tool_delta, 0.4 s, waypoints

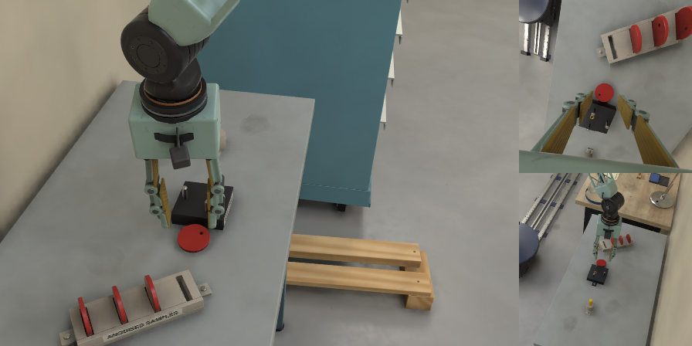R -111 625 685, 0 99 14, -100 0 -2, 65. Camera 700, 1 62 78, 100 -1 0

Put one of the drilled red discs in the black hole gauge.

R497495543501494501500
